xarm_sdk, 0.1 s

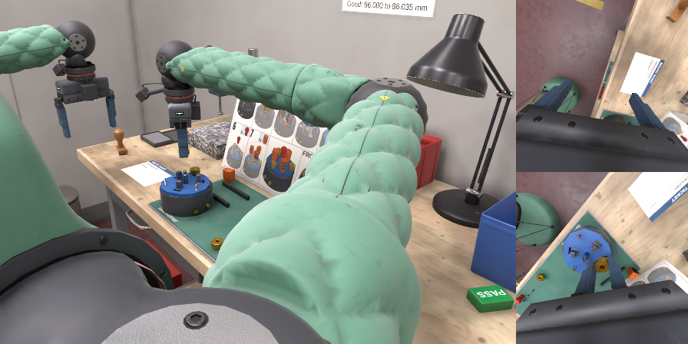R 657 396 134, 0 0 -100, 71 71 0, 23. L 564 628 169, 1 0 -100, 98 -19 1, 105. Camera 11 -320 508, 72 55 -41, 61 -80 0
right.set_servo_cartesian([656.6, 395.7, 133.7, -179.8, 0.0, 135.1])
right.set_gripper_position(179)
left.set_servo_cartesian([564.4, 627.6, 168.9, 179.6, -0.1, 79.3])
left.set_gripper_position(811)

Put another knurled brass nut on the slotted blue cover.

right.set_servo_cartesian([646.9, 396.7, 135.0, -179.7, 0.0, 155.4])
right.set_gripper_position(3)
left.set_servo_cartesian([564.3, 627.7, 168.9, 179.7, -0.1, 79.3])
